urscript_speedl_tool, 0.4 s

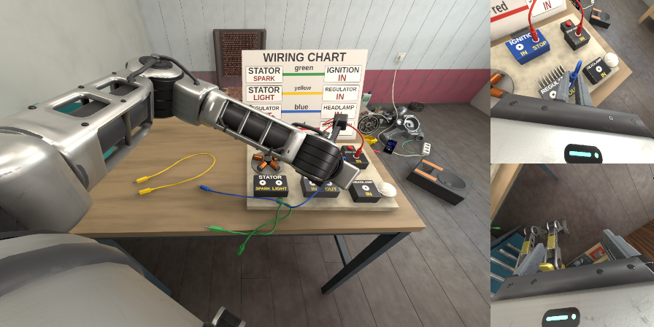R 422 149 -38, 0 100 0, 88 0 -48, 110. L 220 363 330, 53 69 50, 68 0 -73, 12. Base. Head 29 46. Camera 473, 0 72 70, 100 0 0

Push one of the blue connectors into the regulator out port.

speedl(in_tool([0.000, 0.000, 0.000, 0.00, 0.00, 0.00]), a=5) # right
rq_move(0) # right
speedl(in_tool([-0.024, 0.001, 0.028, 0.07, 0.04, -0.07]), a=5) # left
rq_move(255) # left
set_base([0.000, 0.000, 0.000])
set_head([0.00, 0.00])
